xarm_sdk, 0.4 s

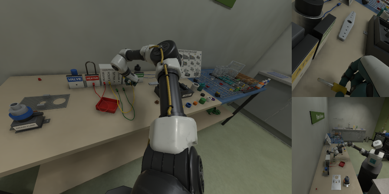R 414 -661 35, 13 -12 -98, -68 -73 -1, 2, tips 17 35 106, 19 57 107, 6 45 62, -10 43 55, -22 42 51. Base. Head -67 34. Camera 118 -87 448, 21 -76 -61, -90 -39 17
arm.set_servo_cartesian([413.8, -661.0, 35.1, -179.6, -10.2, -43.2])
arm.set_gripper_position(16)
arm.move_thumb(17.5, 34.7, 105.6)
arm.move_index(18.6, 57.5, 107.2)
arm.move_middle(6.2, 45.4, 62.3)
arm.move_ring(-10.0, 43.4, 55.4)
arm.move_little(-22.0, 41.7, 50.6)
base.move(0.0, 0.0, 0.0)
head.move(-67.1, 34.0)

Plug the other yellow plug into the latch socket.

arm.set_servo_cartesian([433.9, -680.5, 19.4, -179.4, -10.6, -44.0])
arm.set_gripper_position(0)
arm.move_thumb(20.6, 54.4, 94.0)
arm.move_index(22.4, 39.8, 95.2)
arm.move_middle(6.2, 45.4, 62.2)
arm.move_ring(-10.2, 43.7, 55.3)
arm.move_little(-21.3, 41.7, 51.4)
base.move(0.1, -0.1, 0.0)
